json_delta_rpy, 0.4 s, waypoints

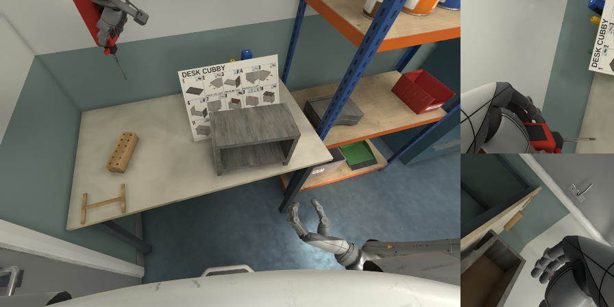R 334 -250 953, 98 10 17, -10 100 0, 46, tips 14 20 134, 25 82 135, 7 82 135, -12 82 131. L 678 242 1305, 12 57 -82, -98 18 -2, 35, tips 14 -24 134, 26 -76 136, 6 -76 135, -11 -75 132. Base. Head -5 56. Camera 126 -7 1574, 56 -5 -83, -9 -100 0

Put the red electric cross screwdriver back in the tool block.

{"right": {"position": {"x": -0.5, "y": 0.3, "z": 0.3}, "rotation": {"roll": 0.0, "pitch": -0.2, "yaw": 0.1}, "grip": 0.45, "thumb": {"thumb_x": 0.3, "thumb_y": 0.0, "thumb_z": 0.0}, "index": {"index_x": 0.0, "index_y": 0.1, "index_z": 0.0}, "middle": {"middle_x": 0.2, "middle_y": -0.2, "middle_z": -0.1}, "ring": {"ring_x": 0.0, "ring_y": 0.1, "ring_z": 0.0}}, "left": {"position": {"x": -0.7, "y": 0.2, "z": 1.1}, "grip": 0.20, "thumb": {"thumb_x": 8.0, "thumb_y": -50.0, "thumb_z": -23.0}, "index": {"index_x": -4.0, "index_y": 28.0, "index_z": -10.0}, "middle": {"middle_x": -0.9, "middle_y": 14.1, "middle_z": -5.0}, "ring": {"ring_x": 0.7, "ring_y": 8.6, "ring_z": -2.3}}, "base": {"forward": 2.1, "left": -1.1, "turn_left": -0.1}}
